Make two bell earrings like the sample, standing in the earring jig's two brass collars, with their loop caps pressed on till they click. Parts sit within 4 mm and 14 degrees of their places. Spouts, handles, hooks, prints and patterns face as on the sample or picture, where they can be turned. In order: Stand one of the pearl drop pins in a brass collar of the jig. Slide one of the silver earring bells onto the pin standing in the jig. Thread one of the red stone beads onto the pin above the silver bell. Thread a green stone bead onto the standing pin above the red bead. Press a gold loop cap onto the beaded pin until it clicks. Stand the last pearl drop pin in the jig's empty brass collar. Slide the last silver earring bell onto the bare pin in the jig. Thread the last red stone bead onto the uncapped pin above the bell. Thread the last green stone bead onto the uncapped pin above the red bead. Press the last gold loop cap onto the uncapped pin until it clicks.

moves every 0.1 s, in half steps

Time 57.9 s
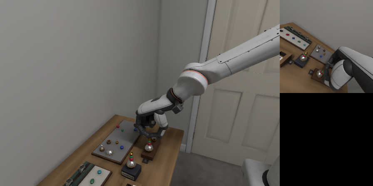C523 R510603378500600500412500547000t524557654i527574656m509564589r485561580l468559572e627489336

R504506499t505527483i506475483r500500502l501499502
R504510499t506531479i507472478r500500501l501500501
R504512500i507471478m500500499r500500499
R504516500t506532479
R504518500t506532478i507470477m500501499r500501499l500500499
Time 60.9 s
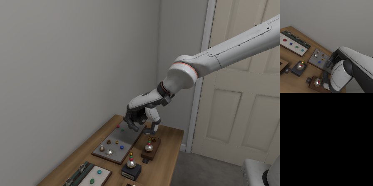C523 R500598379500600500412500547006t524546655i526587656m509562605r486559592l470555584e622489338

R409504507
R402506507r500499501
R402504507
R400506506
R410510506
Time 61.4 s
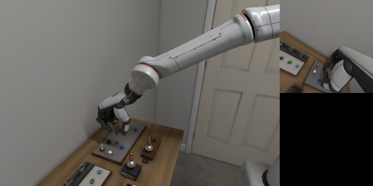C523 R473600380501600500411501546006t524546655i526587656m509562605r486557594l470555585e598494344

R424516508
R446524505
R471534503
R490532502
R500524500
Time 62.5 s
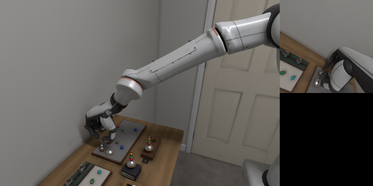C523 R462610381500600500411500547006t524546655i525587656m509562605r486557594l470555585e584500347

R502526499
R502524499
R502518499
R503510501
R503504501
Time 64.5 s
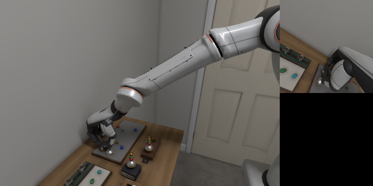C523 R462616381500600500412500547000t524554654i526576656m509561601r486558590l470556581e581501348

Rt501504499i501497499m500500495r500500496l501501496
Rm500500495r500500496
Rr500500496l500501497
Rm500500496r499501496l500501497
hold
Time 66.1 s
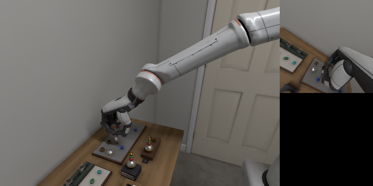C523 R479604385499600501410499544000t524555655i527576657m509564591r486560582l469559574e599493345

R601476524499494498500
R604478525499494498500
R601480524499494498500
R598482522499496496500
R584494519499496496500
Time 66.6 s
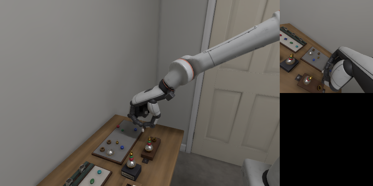C523 R507599391498600501408498540000t524555655i527576657m509564591r486560582l469559574e622489339

R568514517
R545524511
R521522505
R508516503
hold
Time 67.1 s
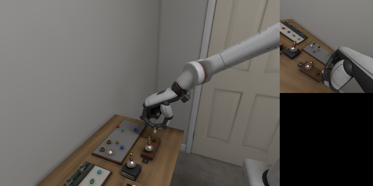C523 R517603394499600500408499539000t524555655i527576657m509564591r486560582l469559574e626489336

hold
hold
hold
hold
hold
R499500498
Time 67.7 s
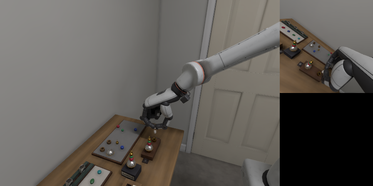C523 R517603394500600500408500539000t524555655i527576657m509564591r486560582l469559574e625489336

hold
R500500500
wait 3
R500504500
R500508500
R500510500
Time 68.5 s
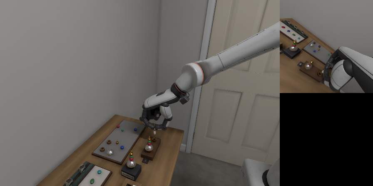C523 R517605394500600500408500539000t524555655i527576657m509564591r486560582l469559574e625489337

R503508501
R503508501
R502508499
R500510500
R500510500
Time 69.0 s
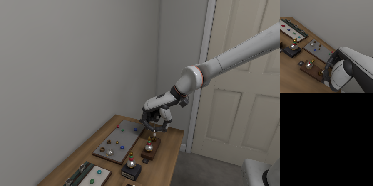C523 R517607394500600500408500539000t524555655i527576657m509564591r486560582l469559574e623489338

R500510500
R502510499
R503508501
R501508502
R500506500
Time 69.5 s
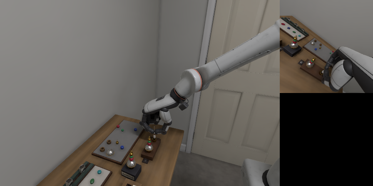C523 R517610394500600500408500539000t524555655i527576657m509564591r486560582l469559574e622489339

R502506499
R502504499
R500504500
R500504500
R501504502
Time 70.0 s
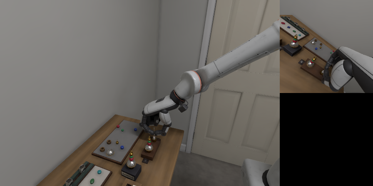C523 R517612394500600500408500539000t524555655i527576657m509564591r486560582l469559574e621489339

R503506501
R503508501
R503508501
R504506500
R504504500
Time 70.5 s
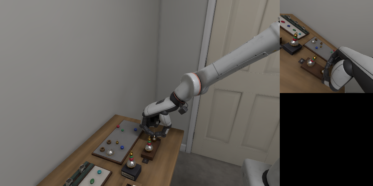C523 R517614394500600500408500539000t524555655i527576656m509564591r486560582l469559574e620489340

Ri500498500
Rm500499502r500500501l501499501
R500500500m500499503r500499502l501499502
Rt501503498
R502500499m500500502
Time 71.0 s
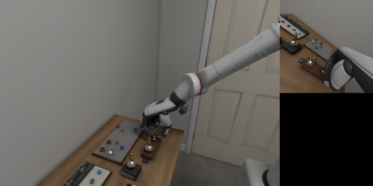C523 R517614394500600500408500539000t524555655i527575657m509562594r486559584l469558576e620489340

Rr500500501
hold
hold
Rt501502499i500499500
Rt500501500i500499500
Rt500499500i500501500
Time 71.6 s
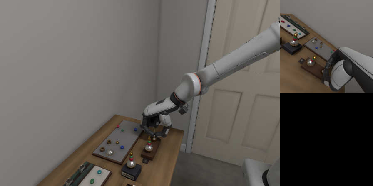C523 R517614394500600500408500539000t524555655i527575657m509562595r486559584l469558576e620489340

Rt500498500i500502500
Rt500497500i500503500
Rt500497500i500503500
R500498500t500494500i499508500m500500503r500499502l500499502
Rt500496500m500499506r500498504l501498504
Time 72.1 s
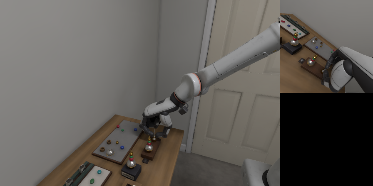C523 R517614394500600500408500539000t524550655i527580657m509562596r486559585l469558577e620489340

Rm500499508r500499507l501498504
Ri499501500r500499506l501498504
R502494499t500497500i499503500m499500503r500500503l500500502
R502482499t500492500i499508500m499500502r500500502l500500502
R500464500t500490500i499510500l500500502
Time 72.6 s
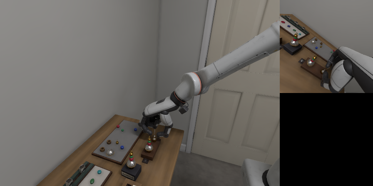C523 R517612394500600500408500539009t524545655i525589657m509561604r486557592l470555582e621489339

R500448500500498500500
R493442498500496500500r500500501
R478450493500494500500
R458466484499488498500
R436484477497482499500
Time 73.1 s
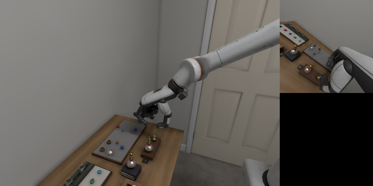C523 R512600392500600501406500534020t524537655i524596657m508561605r486557594l469555584e624489338

R419498473498476501500
R413510469498470501500
R408516467499466503500
R411518468499466503500
R412516467499468503500
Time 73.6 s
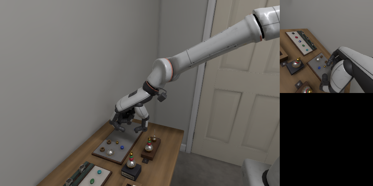C523 R488602384502600500400502506020t524537655i524596657m508561605r486557594l469555584e604492347

R418518469500472504500
R425522473500478504500
R448526481497486503500
R468528489497492503500
R487528494
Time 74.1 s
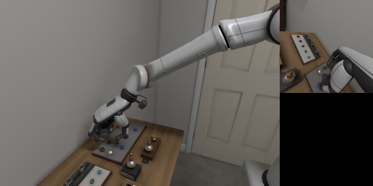C523 R471609378502600500401502487020t524537655i524596657m508561605r486557594l469555584e588499352

R497522499
hold
R503500501
hold
hold
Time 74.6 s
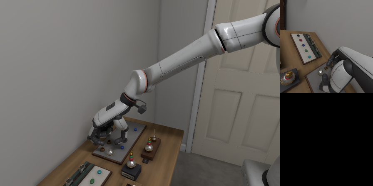C523 R470612377500600500401500487020t524537655i524596657m508561605r486557594l469555584e587499352

hold
hold
R503498501
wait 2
R501510497
R502524493
R502532493
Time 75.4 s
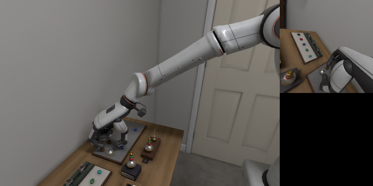C523 R470616377500600500401500487020t524537655i524596657m508561605r486557594l469555584e586500353

R501532497501500502500
R502526499
R502516499
R502506499
hold
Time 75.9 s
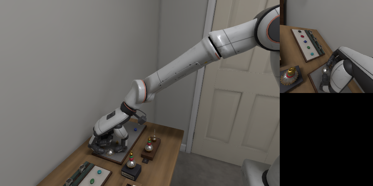C523 R470621376500600500401500487020t524537655i524596657m508561605r486557594l469555584e584501354

hold
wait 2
R502502499
hold
R503502501
R503502501
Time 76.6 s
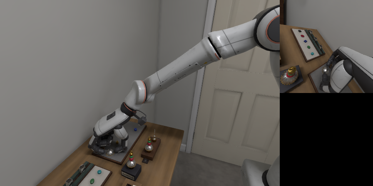C523 R470622376500600500401500487020t524537655i524596657m508561605r486557594l469555584e583501354

R502504499
R502502499
R502498499
Ri499501500
hold
R503498501
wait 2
R502496499
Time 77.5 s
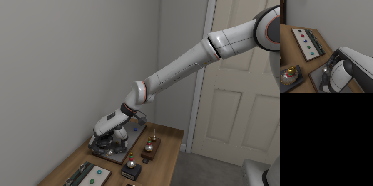C523 R470622376500600500401500487020t524537655i524596656m508561605r486557594l469555584e583501354

R502494499t500503500i500498501
Rt500505500i500495501
Ri501495500
R501498502t500503500i501494500
Ri501494500m500501501
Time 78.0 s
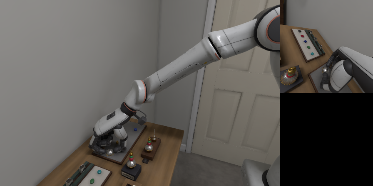C523 R470621376500600500401500487013t524542655i525591657m508561605r486557594l469555584e583501354

Rt500502500i500494500
Rt500497499i500498499
Rt500501499i500497498m500500499r500500499
Rt500504498i501494497m500500496r500500496l501501497
Rt501508498i502491497m500500495l501501496
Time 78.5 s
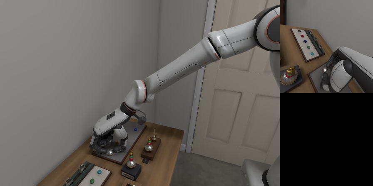C523 R470621376500600500401500487012t524541654i525587656m509562604r486557592l470555583e583501354

Ri501492497m500500495r500500496
Rt501509497i501492497m500500495r499500496l501501496
Rm500500496r499500496
Rt502509497m500500496r500501496l501501497
Rm500500496r500501496l500501497
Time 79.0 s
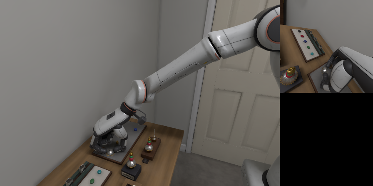C523 R470621376500600500401500487011t524541655i525586657m509562596r486557586l470557577e583501354

R502500499500502500500t501507498i501494498
R504500499500508500500t500502499i500498499m500500501r500500501l500500501
R504500499500514500500t500499500i500501500m500500503r500499503
R504500499502522499500t500498500i500502500
R502500499502528499500t500497500i500503500
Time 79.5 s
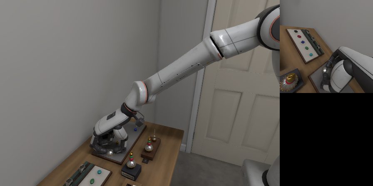C523 R470621376500600500400500498012t523541655i525587656m509562596r486557586l469557577e584500352

R503498501500520500500t500497500i499503500
Rt500499500i499503500
Rt500501500
Rt501507500i500498501m500500509r500500508l501498507
Rt501508500i500496501
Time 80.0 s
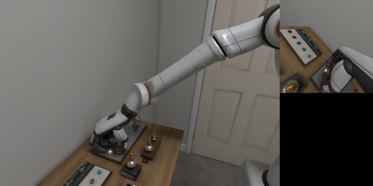C523 R470621376500600500400500507014t524540655i525590656m509561598r486557588l470556579e585500351

Ri501495500
Rt500500499i500498499
R502500499t501502498i501495497m500500499r499501498l500500499
Rt501505497i501493496m500500495r500500496l501500496
Rt501505498i501494497r500500496
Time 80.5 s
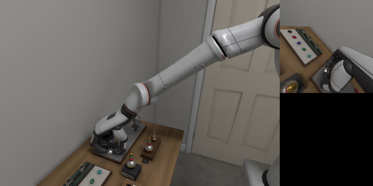C523 R470621376500600500400500507011t524542655i525588657m509562601r486557591l470555582e585500351

Rt500503499i500497499m500500495r500500496l501501496
Rm500500496r500500496l501501496
Rm500500496r500500496
Rm500500496r500501496l500501497
R503496501
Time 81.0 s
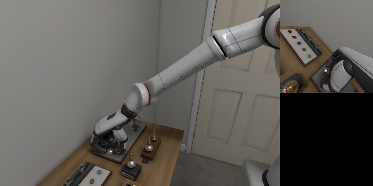C523 R470621376500600500400500507011t524542655i525588657m509562595r486557585l470557576e585500351

R503488501m500501497r499501498l500501498
R503474501t500504498i501496498r499502498l500501499
R507454502
R517436504500502500500
R535430512500506500500r500501499
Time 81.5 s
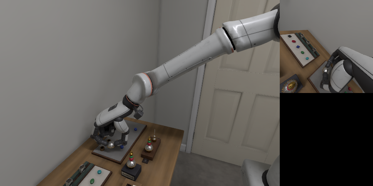C523 R473610377500600500400500508012t524542655i525588657m509563592r486559583l469558575e590497349

R550430519500510500500
R572444526500514500500t501506498i501495498m500501499r500501498l500501499
R589464530499518498500i501494497m500501498l500501498
R596480534499522498500t501507498i501493497m500501498r500501498
R600486537501524497500t501508498i501492497m500500498
